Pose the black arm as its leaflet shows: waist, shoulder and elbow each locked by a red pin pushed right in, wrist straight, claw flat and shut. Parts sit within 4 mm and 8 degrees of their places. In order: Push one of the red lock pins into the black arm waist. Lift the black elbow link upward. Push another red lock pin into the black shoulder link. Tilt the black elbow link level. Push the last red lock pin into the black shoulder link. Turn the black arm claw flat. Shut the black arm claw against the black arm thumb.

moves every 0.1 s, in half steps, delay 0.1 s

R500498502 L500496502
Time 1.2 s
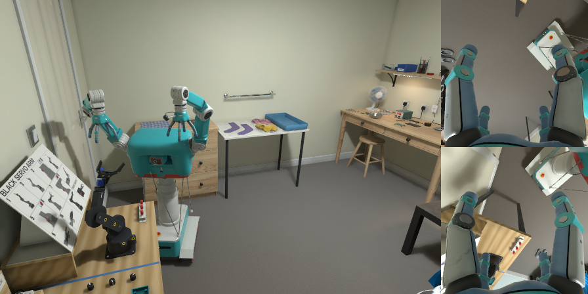C522 R341613581499600500600501497126t500427623i572500623m500572623r428500623e305590636 L448607569500600500400500504126t500573623i573500623m500427623r427500623e472590627

R500494502 L500494502
R501488504e498496498 L501488504e499490504
R501480504e495488497 L501480504e497482507
R499472504e496480499 L499472504498500500500e497474507
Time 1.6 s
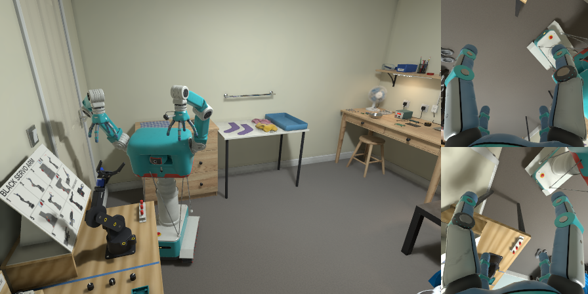C522 R341611581499600500600501497126t500427623i572500623m500572623r428500623e305588636 L448605569500600500400500504126t500573623i573500623m500427623r427500623e472588628

R499466504498500500500e498474498 L499466504e495470505
R501460504e498468500 L501460504e491464506
R501454504e502464500 L501454504e486460503
R500448502e505462497 L500446502e478460503
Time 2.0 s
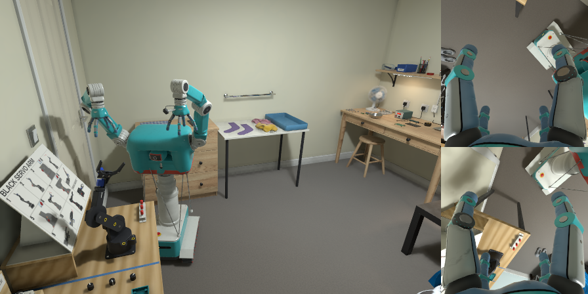C522 R341604582499600499600501497126t500427623i572500623m500572623r428500623e304584636 L448598570500600500400500504126t500573623i573500623m500427623r427500623e471583628

R500446502e507462496 L500446502e474458503
R500450502e506462499 L498450502e477456507
R498456502e502462502 L498456502e487458505
R498454502e502460502 L500454502e484458503
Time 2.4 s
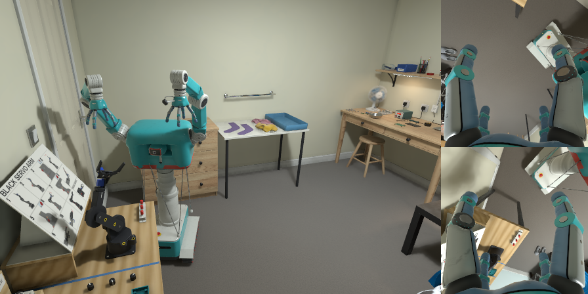C522 R341593582499600499600501497126t500427623i572500623m500572623r428500623e306573635 L448586570500600500400500504126t500573623i573500623m500427623r427500623e465571629

R500454500e504460501 L502454500e486458503
R500454502e504460501 L500452502e489458504
R500454502e502460500 L500454502e491458504
R500452502e502458500 L499448506498500500500e495456507
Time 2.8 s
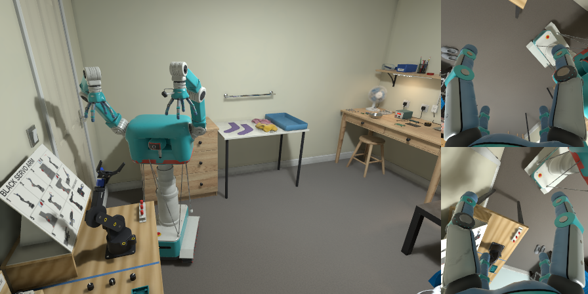C522 R341583582499600499600501497126t500427623i572500623m500572623r428500623e307564635 L448577570500600499400500504126t500573623i573500623m500427623r427500623e462562630

R500454502e504460499 L500442510e500452512
R500452502e504458501 L501438514498500498500e501450514
R500452502e504458499 L501438514498500498500e501450514
R500454502e502458500 L500442512498500500500e500450512
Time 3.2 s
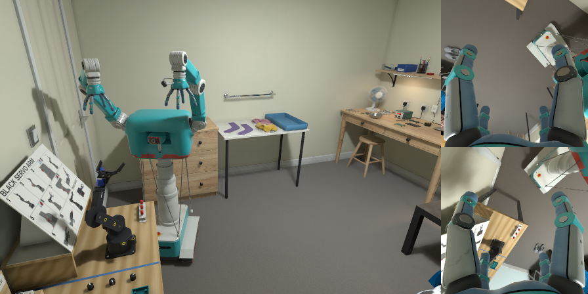C522 R341573582499600499600501498126t500427623i572500623m500572623r428500623e308555635 L448565572500600497400500504126t500573623i573500623m500427623r427500623e462551633

R500454502e502458500 L500442510498500500500e500452512
R500454500e502458500 L500442512e500452512
R500452502e504458499 L500442512498500500500e500450512
R500452502e504458499 L500442512498500500500e500452512
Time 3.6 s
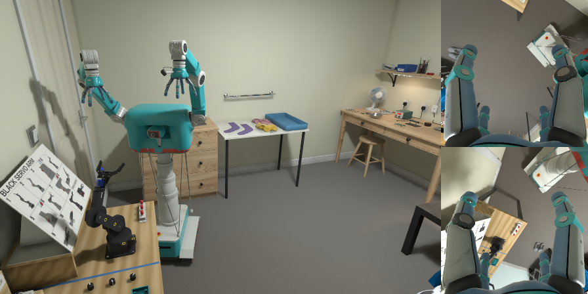C522 R341563581499600499600501497126t500427623i572500623m500572623r428500623e308546635 L448553574500600495400500504126t500573623i573500623m500427623r427500623e462540635

R500452502e504458499 L500442510e500452510
R500454500e502458500 L500444508498500500500e500452508
R498452502e502458500 L500444508e500452508
R498452502e502458498 L500446508e500452508
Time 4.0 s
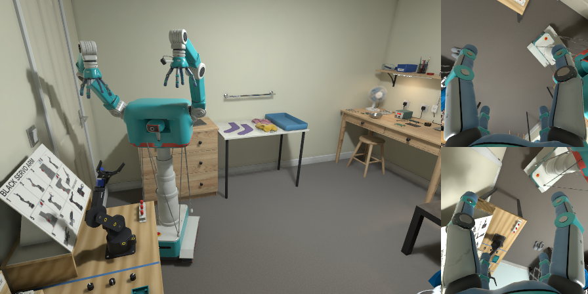C522 R341554581499600500600501497126t500427623i572500623m500572623r428500623e308536635 L448541576499600494400500504126t500573623i573500623m500427623r427500623e462530637

R500452502e502458498 L502446508500500498500e500452508
R500450500e504458499 L502444508e500452508
R500452500e504456499 L499446506498500500500e501454506
R500454502e502458500 L499446506e501454506
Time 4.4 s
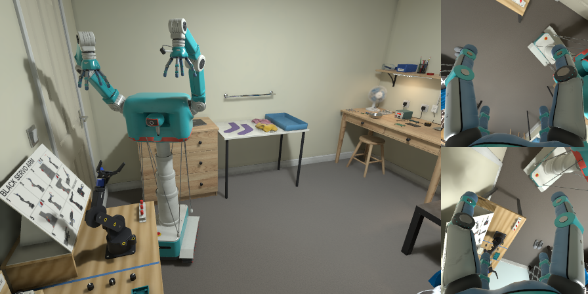C522 R341544581499600499600501497126t500427623i572500623m500572623r428500623e309527635 L448530577500600493400500504126t500573623i573500623m500427623r427500623e462519638

R500454502e502456500 L501448506e501454506
R500452502e502456502 L501448506e501454506
R500456502e500456502 L501452506e503454504
R500462502500500500500e496458501 L501458504e509456504
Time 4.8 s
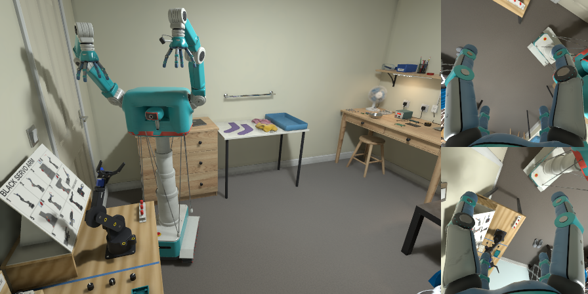C522 R341534581499600499600501497126t500427623i572500623m500572623r428500623e309517635 L448520578500600492400500504126t500573623i573500623m500427623r427500623e462509639

R498468502e494464501 L498468502e512458508
R498476502e496474501 L498476502e508470507
R500484502e500486500 L501482504e501486504
R500492502
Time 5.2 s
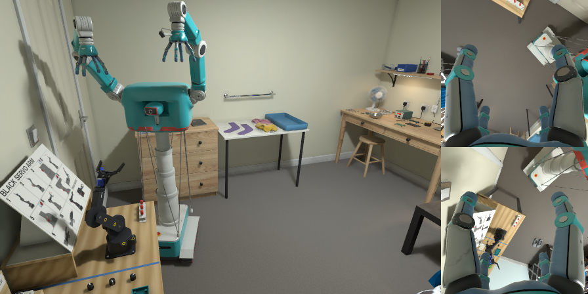C522 R341530581499600500600501497126t500427623i572500623m500572623r428500623e308511635 L448515578500600493400500504126t500573623i573500623m500427623r427500623e464503640

hold
hold
hold
hold
B501500505
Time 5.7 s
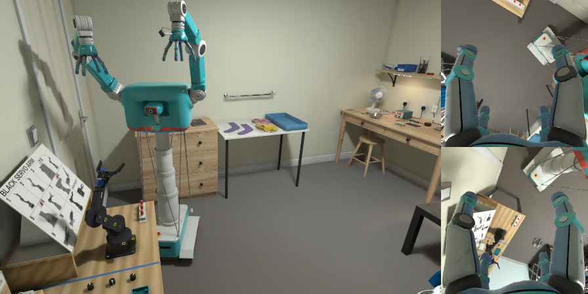C522 R341530581499600500600501497126t500427623i572500623m500572623r428500623e308511635 L448515578500600493400500504126t500573623i573500623m500427623r427500623e464503640

B504500512
B507500523
B509501533
B511502541
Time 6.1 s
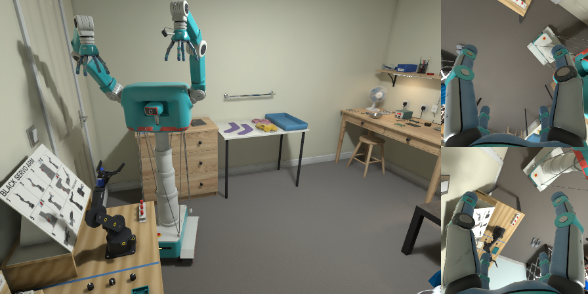C522 R346530575499600499600501503126t500427623i572500623m500572623r428500623e311511627 L454515579500600493400500498126t500573623i573500623m500427623r427500623e466503641

B514503547
R502498498 L502498500 B517505553
B518506556
R504498500 L504498500 B520508557
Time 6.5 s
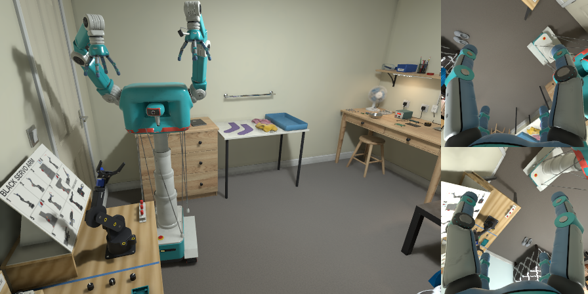C522 R367530561499600499598501521126t500427623i572500623m500572623r428500623e322511606 L472515585502600493402500479126t500573623i573500623m500427623r427500623e472503648

B522510556
B523512557
B523514559
B524516561
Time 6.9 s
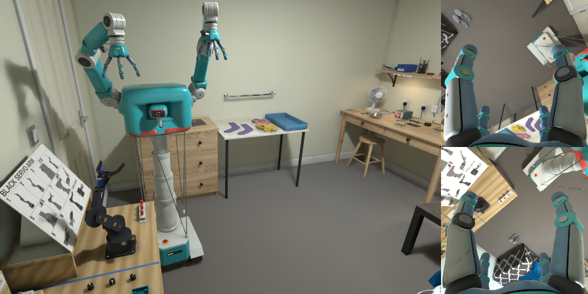C522 R396530548500600499590501543126t500427623i572500623m500572623r428500623e342511581 L492515595503600493409500458126t500573623i573500623m500427623r427500623e478503657

B524518561
B524521560
B524523558
B524525556
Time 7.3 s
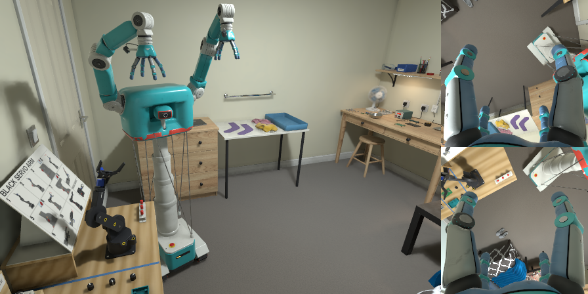C522 R428530541500600499577501564126t500427623i572500623m500572623r428500623e368511561 L511515610505600494422500437126t500573623i573500623m500427623r427500623e482503666

B525527553
B525529547
L502498501 B524531542
B522532537
